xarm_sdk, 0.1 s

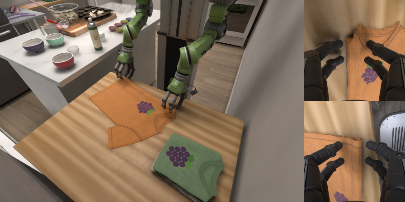R 246 -182 34, 34 -6 -94, -93 16 -34, 43, tips 19 -29 146, 18 29 146, -18 30 146, -18 -30 146. L 310 179 33, 33 -6 -94, 93 -17 34, 42, tips 19 29 146, 18 -29 146, -18 -29 147, -18 29 146. Base. Camera 759 373 578, -57 -39 -72, -55 83 -2
right.set_servo_cartesian([246.0, -182.3, 33.8, -160.1, 0.1, -100.0])
right.set_gripper_position(287)
right.move_thumb(18.6, -29.2, 146.2)
right.move_index(18.4, 29.3, 146.2)
right.move_middle(-18.4, 29.7, 146.2)
right.move_ring(-18.4, -29.6, 146.2)
left.set_servo_cartesian([310.4, 178.7, 33.3, 160.2, -0.2, 79.9])
left.set_gripper_position(285)
left.move_thumb(18.6, 29.1, 146.5)
left.move_index(18.4, -29.2, 146.4)
left.move_middle(-18.4, -28.9, 146.7)
left.move_ring(-18.4, 29.3, 146.2)
base.move(0.0, 0.0, 0.0)

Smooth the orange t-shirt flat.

right.set_servo_cartesian([244.3, -182.1, 45.8, -160.2, 0.2, -100.0])
right.set_gripper_position(284)
right.move_thumb(18.6, -29.1, 146.1)
right.move_index(18.4, 29.0, 146.1)
right.move_middle(-18.4, 29.3, 146.1)
right.move_ring(-18.4, -29.2, 146.1)
left.set_servo_cartesian([308.7, 178.9, 45.3, 160.3, -0.2, 79.9])
left.set_gripper_position(287)
left.move_thumb(18.7, 29.4, 146.4)
left.move_index(18.4, -29.1, 146.5)
left.move_middle(-18.4, -28.5, 146.3)
left.move_ring(-18.4, 29.1, 146.3)
